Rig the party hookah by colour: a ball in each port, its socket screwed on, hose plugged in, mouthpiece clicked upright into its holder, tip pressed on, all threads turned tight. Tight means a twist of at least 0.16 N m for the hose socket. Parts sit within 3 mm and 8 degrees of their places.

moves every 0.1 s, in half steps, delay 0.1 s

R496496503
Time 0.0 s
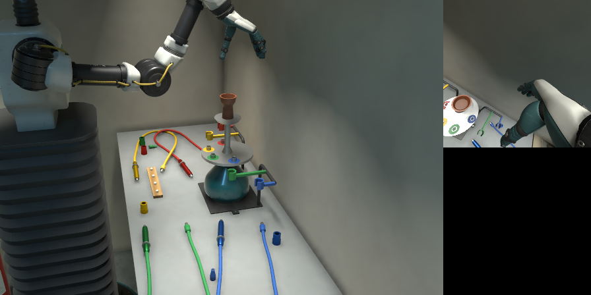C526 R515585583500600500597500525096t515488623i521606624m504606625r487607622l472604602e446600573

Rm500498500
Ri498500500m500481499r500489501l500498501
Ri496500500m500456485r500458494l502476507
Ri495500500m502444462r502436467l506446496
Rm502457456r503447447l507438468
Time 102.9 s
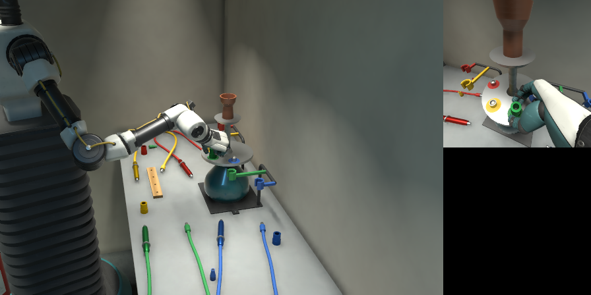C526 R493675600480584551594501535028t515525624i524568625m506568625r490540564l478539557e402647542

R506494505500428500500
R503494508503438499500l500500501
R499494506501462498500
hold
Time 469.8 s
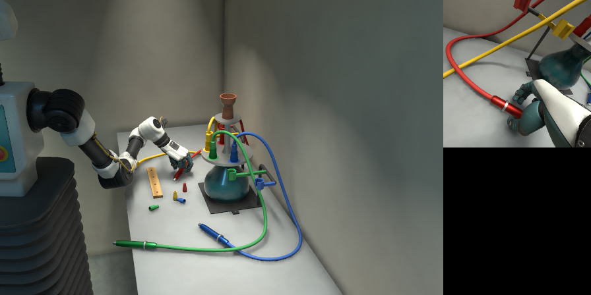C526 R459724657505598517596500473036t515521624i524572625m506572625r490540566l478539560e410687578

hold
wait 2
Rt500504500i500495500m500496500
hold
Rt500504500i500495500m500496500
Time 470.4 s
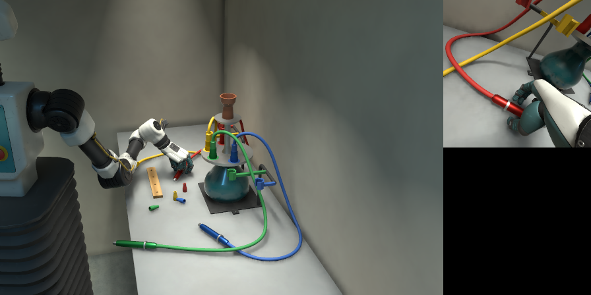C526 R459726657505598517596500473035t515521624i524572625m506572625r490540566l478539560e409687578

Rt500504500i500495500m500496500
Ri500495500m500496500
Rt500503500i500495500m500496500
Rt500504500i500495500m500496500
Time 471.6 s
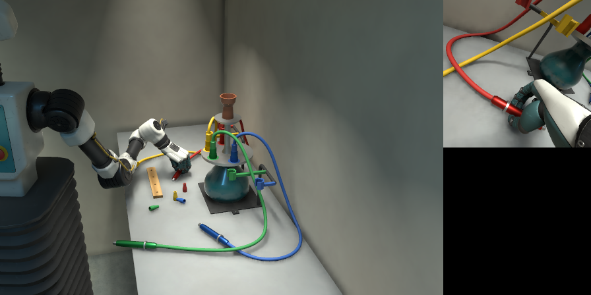C526 R459726657505598517596500473019t515526624i523560626m506559626r490540566l478539560e409687578

Rt502529489m499488494l501501497
R498488499i497485495m499487494r500500497l501500497
R498472499t503527490i497485494r500500497
R500452500498498499500l500500498
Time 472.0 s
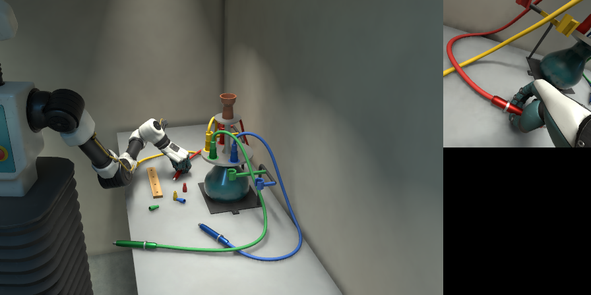C526 R459725657505598517596500473015t515529624i523559626m506559625r490540563l479540557e409687578

R503434499496492495500i498484494r500500497l500500498
R507434504488482489500
R514452507479472485500t504528490i498485494r500501497l500501498
R515468510474466480500
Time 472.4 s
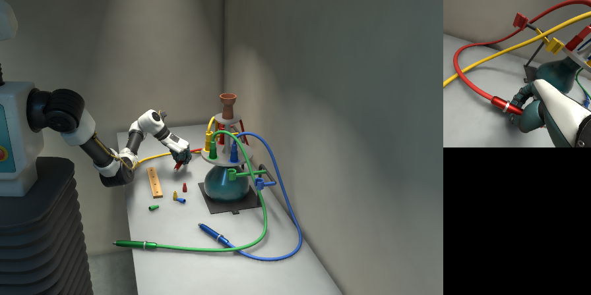C526 R460714657508599513598495479015t515529624i524558626m506559625r490540560l479540554e411685580

R518472509471464478500
R516474508469464477500r500501498l500501498
R516472508469466477500
R514470507469468477500
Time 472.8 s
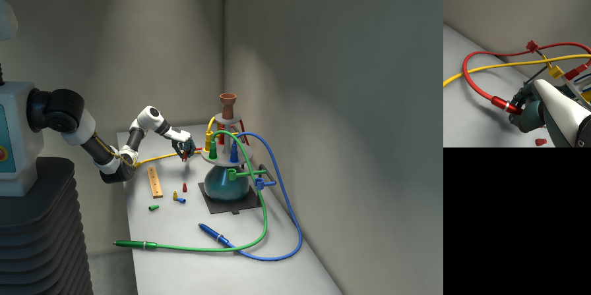C526 R465709659521598496598479507015t515529624i524558626m506559625r490541558l478541552e410684583

R512468508469470477500r500501499
R512470508466470478500
R512468508465470477500
R512466508463472476500
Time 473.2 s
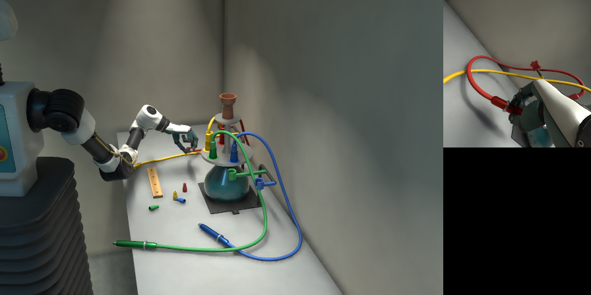C526 R469703660539590480589469534015t515529624i524558626m506559625r490542556l478541551e409683585

R509466509463474476500
R509464509463476476500
R511462510462478478500
R516456513460478477500
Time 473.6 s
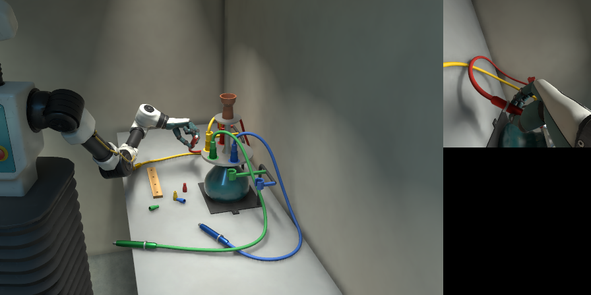C526 R472696662559574467574468559015t515529624i524558626m506559625r490542556l478541551e409682587

R521450515461478475500
R528444516461480475500
R536436518460480477500
R544430520458482476500
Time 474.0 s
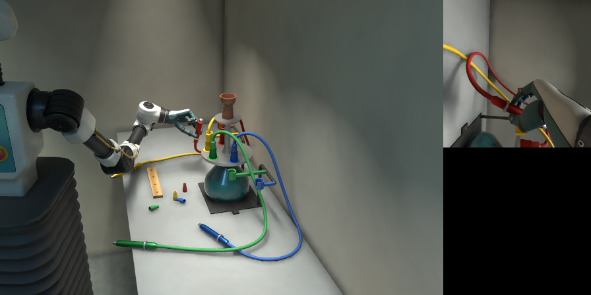C526 R477685665575551459559477578015t515529624i524558626m506559625r490542556l478541551e410679590

R548422520459484474500
R547422518462488478500
R543428513465490480500
R528450508476492485500
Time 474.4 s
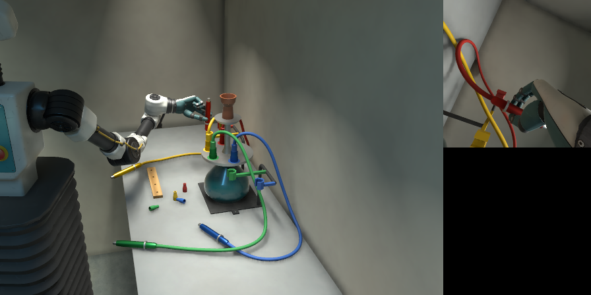C526 R488669670587524456547493588015t515529624i524558626m506559625r490542556l478541551e415673595

R512474502
hold
R496496498500500500500
hold
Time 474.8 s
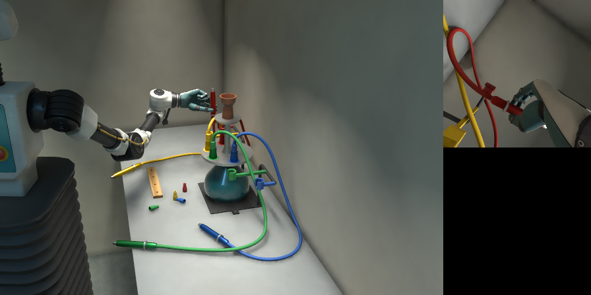C526 R492663671589514457543500590015t515529624i524558626m506559625r490542556l478541551e417670597

hold
R514498503504500502500
R532500508505500503500
R540500509
R535502507
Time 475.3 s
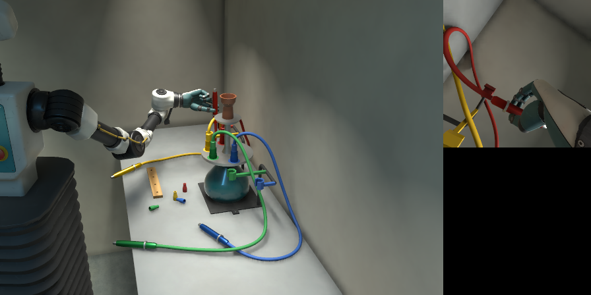C526 R495664672589515457544499590015t515529624i524558626m506559625r490542556l478541551e418668598

R519508503
R506516501
R498520499
R496518498
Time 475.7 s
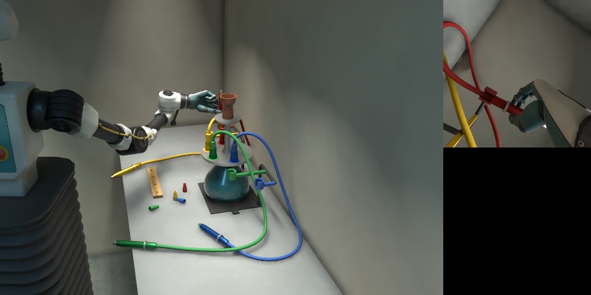C526 R501666674589516457544499590015t515529624i524558626m506559625r490542556l478541551e420665599

R497514496
R499506497502500501500
hold
hold
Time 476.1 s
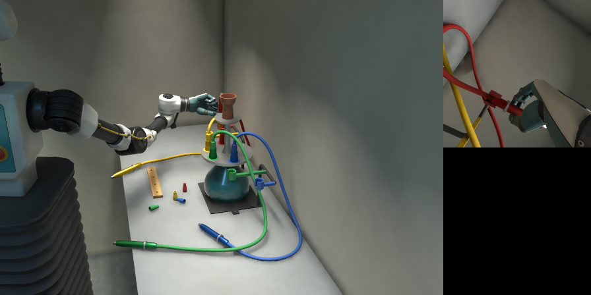C526 R500669674589516457543498590015t514529624i524558626m506559625r490542556l478541551e420666599

R497512496t506533487i497482492m499486493r499501500
R497524496t507539482i496479490m499483491
R497530494t507540481i496478490m499482490
R496534491t508540481
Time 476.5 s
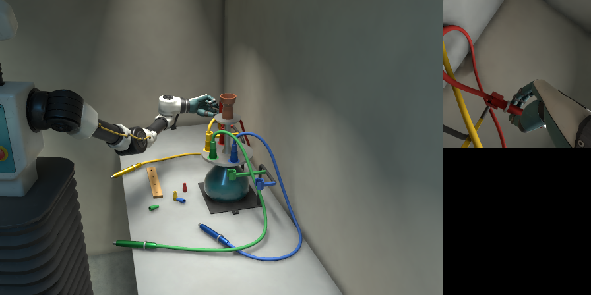C526 R501670674589516458543497590014t514529624i525558625m506559625r490543556l478541551e420666599

R497542489
R496540491
R497536489
R495536488t509539481i503478490
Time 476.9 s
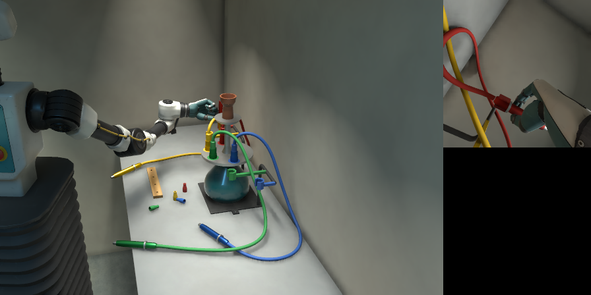C526 R500675674589516458543497590014t510530624i517559625m506559625r489543556l478541551e420667598

R495536488
hold
R497524492
R498514495
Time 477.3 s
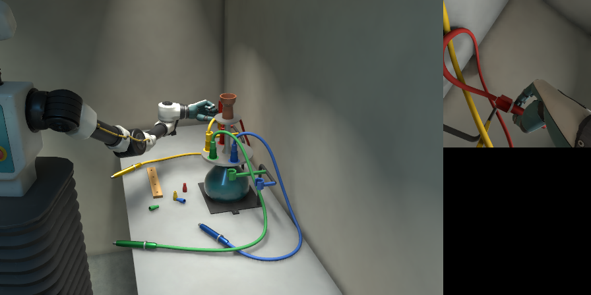C526 R500676673590515458543496590013t507532623i515560625m505560625r489543556l478541551e420667598

R497506496
R499500497
R499498497
hold
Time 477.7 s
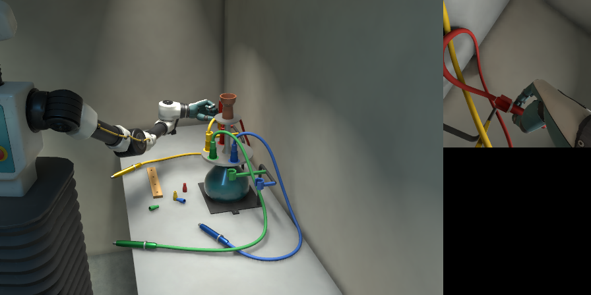C526 R500675674589516458543497590013t508531623i516560625m506560625r489543556l478541551e420667598

hold
R498500495t505521494i503487496m499490496
R498498495t499500500i499500500m500499500
R498496495t500498500i499502500m500502500
R495494497t500496500i499504500m500504500
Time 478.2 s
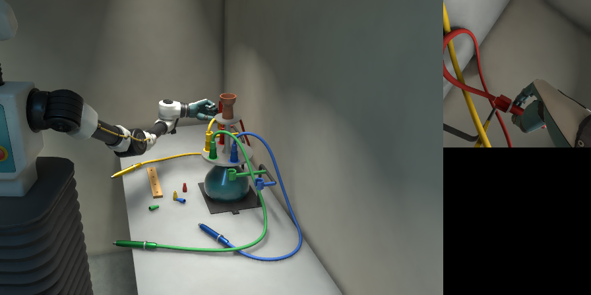C526 R500675674589516458543498590016t508530623i517561626m506561626r489543556l478541551e420667598

R478488504t502491500i499510500m500510500r500499502l500499501
R457486514t505490501i502510500m501510500r500500504l501498503
R439492522505502503500t505494501i503508500r500499503l501498505
R433502524514506507500t504499501r500498506l501499503
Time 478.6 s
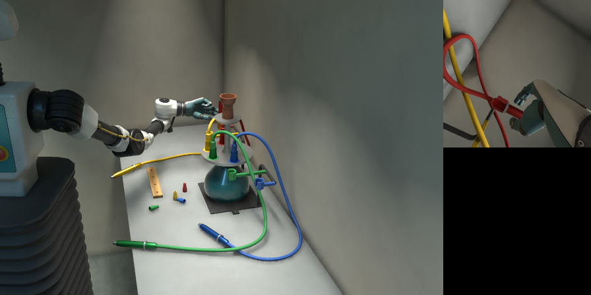C526 R495674676589517457544498590035t511521624i518570626m506571626r490542559l478540553e417667599

R439518518526510516500t503501500i504502500l500500502
R446532508536514521500r500500503l500500502
R453538500540518523500i503500500r500500502
R451538499542520524500r500500502
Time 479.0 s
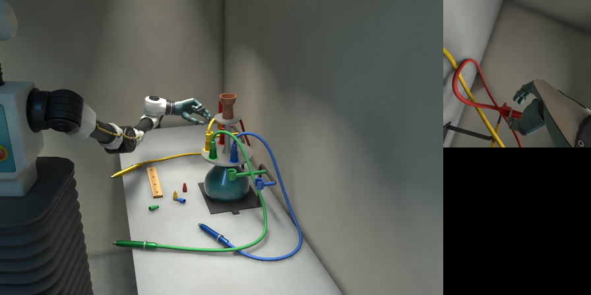C526 R482680679582536456552485584036t515521624i522573626m507572625r490541563l478539556e410667603

R448538500542520524500l501500502
R447538502540522523500r500500502
R445536503538522522500
R443534502539524520500l500500501
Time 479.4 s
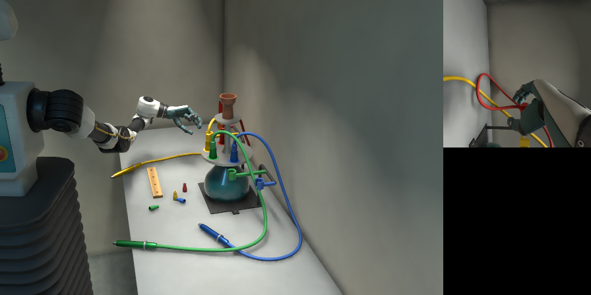C526 R471690680567562459567473569036t515521624i523572626m507572625r490540566l479539558e405667605

R441534501539526520500l500500501
R441532501538528522500
R439530500536530521500
R437528499536532518500
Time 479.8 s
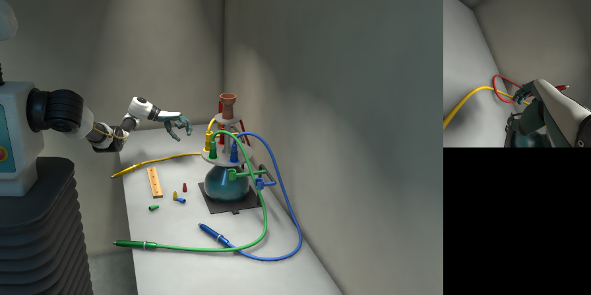C526 R459699681549581468583468546036t515521624i523572626m507572625r490541566l478539559e399667606

R440526498532532517500
R445522498528528515500
R465510498518518509500
R486500497
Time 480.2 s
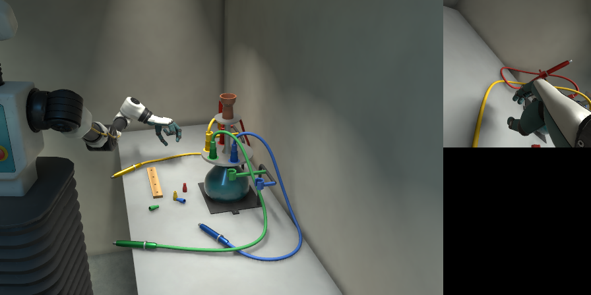C526 R446705682533592479593471520036t515521624i523572626m507572625r490541566l478539559e393666607

hold
hold
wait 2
R501496498
hold
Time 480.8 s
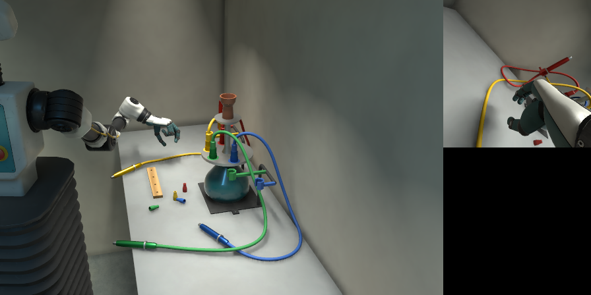C526 R446705681532592479594471519036t515521624i523572626m507572625r490541566l478539559e392666607

hold
hold
B496499500
B483496501
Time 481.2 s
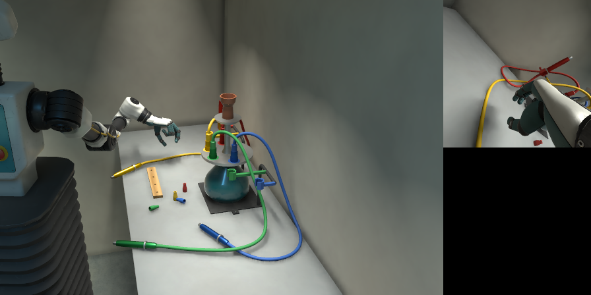C526 R446705681533592479594471519036t515521624i523572626m507572625r490541566l478539559e393666607

B469493501
B462492501
B465493501
B478496501
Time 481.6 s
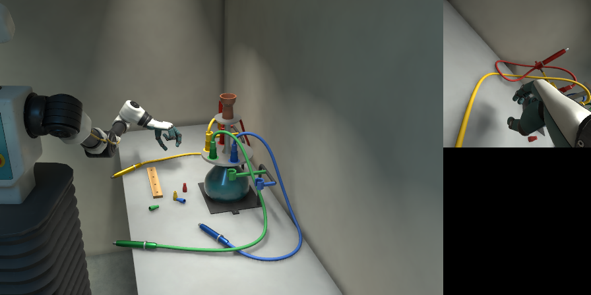C526 R449705668532592480594471519036t515521624i523572626m507572625r490541566l478539559e395667596

hold
hold
hold
hold
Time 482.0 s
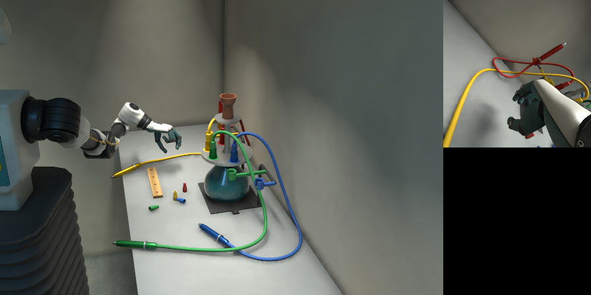C526 R448705666533592479594471519036t515521624i523572626m507572625r490541566l478539559e395666591

hold
hold
hold
hold
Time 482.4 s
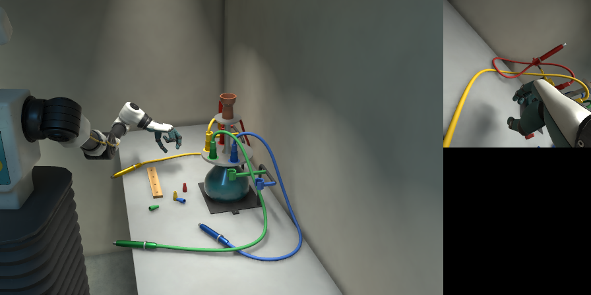C526 R449705665533592480594471519036t515521624i523572626m507572625r490541566l478539559e395667591

hold
hold
R473496495512514506500
R446498492524530510500
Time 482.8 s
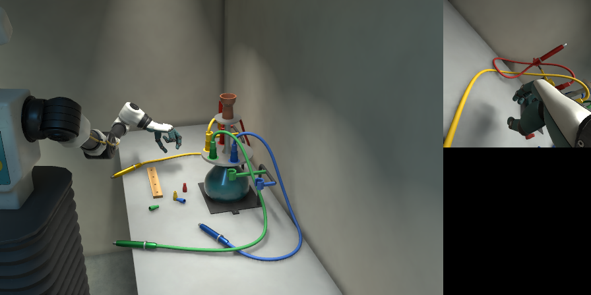C526 R448705666532593480594471518036t515521624i523572626m507572625r490541566l478539559e395666591

R429496493529538513500
R425496493529542513500
R424498490526544511500
R421504486526546511500
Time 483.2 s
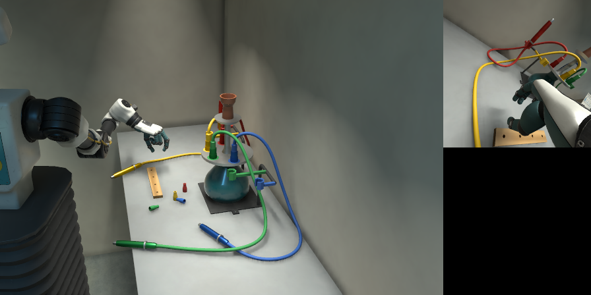C526 R433706665519598493597480485036t515521624i523572626m507572625r490541566l478539559e389666592

R421510486524546510500
R422516485522546509500
R422522482521548507500
R421528479520548506500
